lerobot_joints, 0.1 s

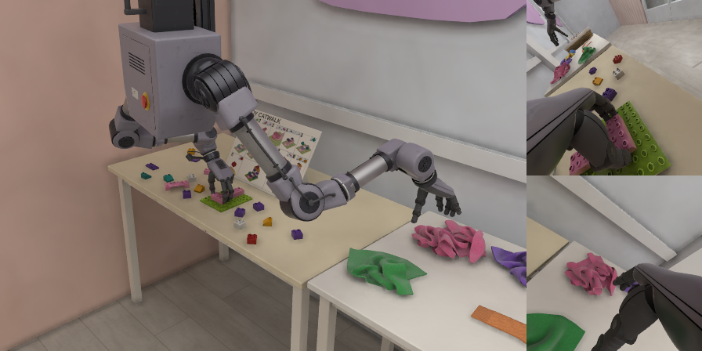R joints 23 23 87 24 -73 -1, 593 -425 195, 0 0 -100, 100 0 0, 96, tips 15 -12 123, 26 105 124, 5 106 125, -16 106 122, -40 102 103. L joints -19 30 106 64 -73 -75, 290 315 12, -1 0 -100, -24 97 1, 57, tips 16 -12 124, 24 -84 125, 5 -84 125, -12 -43 56, -28 -40 51. Torso joints 528. Base. Camera -503 -1320 910, 47 78 -41, 86 -51 1
{"right_j1.pos": 22.7, "right_j2.pos": 23.4, "right_j3.pos": 87.3, "right_j4.pos": 23.6, "right_j5.pos": -73.2, "right_j6.pos": -1.1, "right_grip.pos": 100, "right_thumb_x.pos": 15.0, "right_thumb_y.pos": -12.0, "right_thumb_z.pos": 123.1, "right_index_x.pos": 25.9, "right_index_y.pos": 105.4, "right_index_z.pos": 124.4, "right_middle_x.pos": 5.0, "right_middle_y.pos": 106.3, "right_middle_z.pos": 125.3, "right_ring_x.pos": -16.1, "right_ring_y.pos": 106.2, "right_ring_z.pos": 121.7, "right_little_x.pos": -39.7, "right_little_y.pos": 102.0, "right_little_z.pos": 103.2, "left_j1.pos": -18.8, "left_j2.pos": 30.0, "left_j3.pos": 105.6, "left_j4.pos": 63.8, "left_j5.pos": -73.3, "left_j6.pos": -74.9, "left_grip.pos": 60, "left_thumb_x.pos": 16.1, "left_thumb_y.pos": -11.6, "left_thumb_z.pos": 124.4, "left_index_x.pos": 23.9, "left_index_y.pos": -83.9, "left_index_z.pos": 125.3, "left_middle_x.pos": 5.0, "left_middle_y.pos": -83.7, "left_middle_z.pos": 125.1, "left_ring_x.pos": -11.8, "left_ring_y.pos": -43.1, "left_ring_z.pos": 55.5, "left_little_x.pos": -27.8, "left_little_y.pos": -40.3, "left_little_z.pos": 51.0, "t1.pos": 527.7, "forward.pos": 0.0, "left.pos": 0.0, "turn_left.pos": 0.0}

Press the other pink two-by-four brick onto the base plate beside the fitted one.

{"right_j1.pos": 22.6, "right_j2.pos": 23.4, "right_j3.pos": 87.4, "right_j4.pos": 23.7, "right_j5.pos": -73.3, "right_j6.pos": -1.1, "right_grip.pos": 100, "right_thumb_x.pos": 15.0, "right_thumb_y.pos": -12.0, "right_thumb_z.pos": 123.1, "right_index_x.pos": 25.9, "right_index_y.pos": 105.4, "right_index_z.pos": 124.4, "right_middle_x.pos": 5.0, "right_middle_y.pos": 106.3, "right_middle_z.pos": 125.3, "right_ring_x.pos": -16.1, "right_ring_y.pos": 106.2, "right_ring_z.pos": 121.8, "right_little_x.pos": -39.7, "right_little_y.pos": 102.0, "right_little_z.pos": 103.2, "left_j1.pos": -18.8, "left_j2.pos": 29.8, "left_j3.pos": 105.1, "left_j4.pos": 63.8, "left_j5.pos": -73.2, "left_j6.pos": -75.3, "left_grip.pos": 44, "left_thumb_x.pos": 19.9, "left_thumb_y.pos": -49.7, "left_thumb_z.pos": 114.4, "left_index_x.pos": 21.8, "left_index_y.pos": -62.9, "left_index_z.pos": 122.3, "left_middle_x.pos": 5.0, "left_middle_y.pos": -64.1, "left_middle_z.pos": 120.3, "left_ring_x.pos": -11.6, "left_ring_y.pos": -42.6, "left_ring_z.pos": 55.9, "left_little_x.pos": -27.6, "left_little_y.pos": -40.4, "left_little_z.pos": 51.0, "t1.pos": 527.5, "forward.pos": 0.0, "left.pos": 0.0, "turn_left.pos": 0.0}
